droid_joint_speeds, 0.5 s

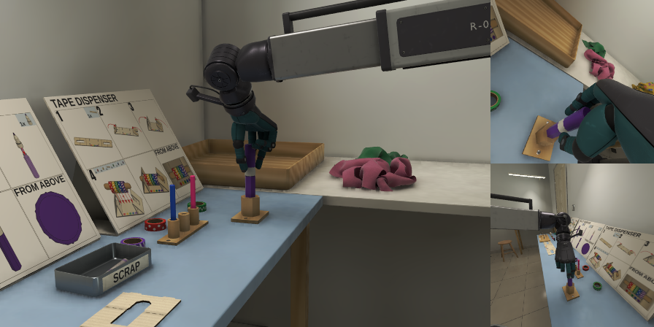R joints 13 82 165 -36 -91 104, 638 -252 919, 0 1 -100, -43 -90 -1, 28, tips 15 26 121, 23 69 123, 6 69 122, -9 31 74, -18 31 66. Torso joints 707. Base. Camera 516 857 1117, 12 -98 -17, -99 -12 -1

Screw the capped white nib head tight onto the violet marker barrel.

[0.19, -0.05, -0.185, 0.36, 1.26, -1.92, 0.69, 0.000, -0.002, 0.002, 0.000, 0.000, 0.000, 0.000, 0.001, 0.002, 0.001, 0.000, 0.005, -0.001, 0.001, 0.003, 0.000, 0.000, 0.000, 0.000]
